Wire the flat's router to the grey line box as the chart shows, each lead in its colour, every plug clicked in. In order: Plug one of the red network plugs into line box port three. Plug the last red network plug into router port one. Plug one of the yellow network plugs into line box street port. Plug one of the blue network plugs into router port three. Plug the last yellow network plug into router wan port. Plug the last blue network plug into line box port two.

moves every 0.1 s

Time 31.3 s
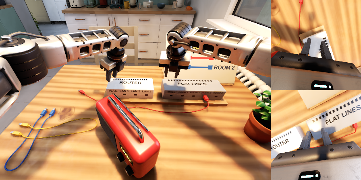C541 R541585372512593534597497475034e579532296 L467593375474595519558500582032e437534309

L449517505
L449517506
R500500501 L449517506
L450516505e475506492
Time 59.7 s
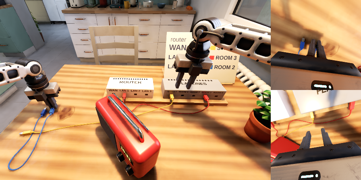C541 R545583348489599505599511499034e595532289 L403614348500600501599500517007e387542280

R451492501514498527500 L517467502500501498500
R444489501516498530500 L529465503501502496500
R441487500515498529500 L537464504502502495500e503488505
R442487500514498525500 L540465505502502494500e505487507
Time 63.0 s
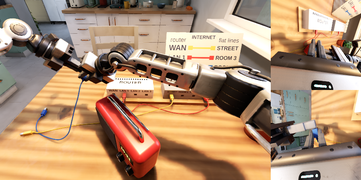C541 R449572348425556535564573522014e556547299 L452570355565573522576437484007e385538278

hold
L500500500500500500515
hold
hold
hold
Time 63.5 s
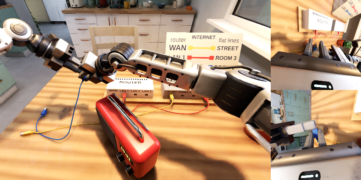C541 R449572348425556535564573522014e556547299 L452570355565573522576437484022e385538278

L498498500
L491491498
R503500501500501498500 L484482495
R516502508498502490500 L480478493
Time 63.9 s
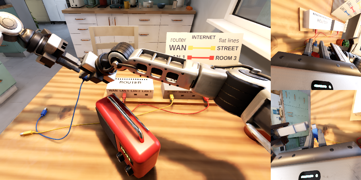C541 R451572349427558535567571521014e556546299 L447564354565573522576437484022e384537276

R532505515495503481500 L480478493
R544506520492505475500 L484481494
R551507521491506471500 L488487495e495493494
R555509518491506471500 L494493498
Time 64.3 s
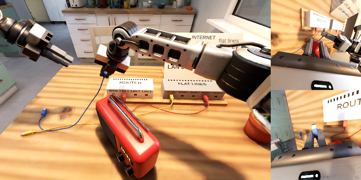C541 R471575358457585531590542509014e554536300 L440558351565573522576437484022e382535273

R556512513492505473500 L498498500
R555518507493504477500
R552523500494503482500 L500500500
R549527493496503486500
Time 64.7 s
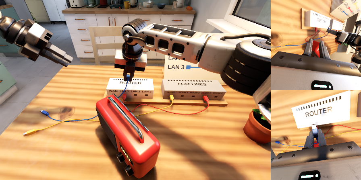C541 R494584360488596524599512500014e555532300 L440558351565573522576437484022e382534273

R546530488497502490500
R542531487497501492500
R537531488498501494500
R524532492499501496500
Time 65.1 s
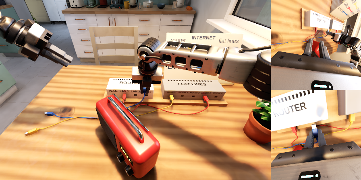C541 R510596355498598522600502498014e568536299 L440558351565573522576437484022e382534273

R512533496499501498500
R504530498
R501523499
R500513500
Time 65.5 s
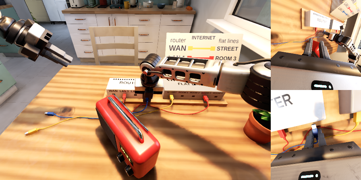C541 R514609354500598521600500497014e569542299 L440558351565573522576437484022e382534273

hold
R499500500
hold
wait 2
R500499500499500499500
